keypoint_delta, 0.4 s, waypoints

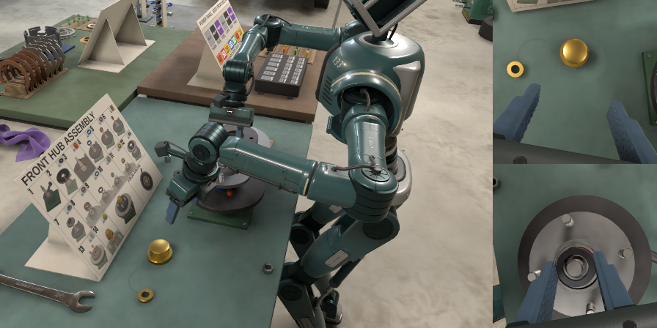R -12 660 1000, -8 91 -41, -98 1 21, 37. L -100 649 751, -28 94 19, 56 0 83, 69. Base. Camera 845, 3 57 82, 100 -6 0

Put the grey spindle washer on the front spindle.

R500510500491500502510499497 L500500500 B500500500
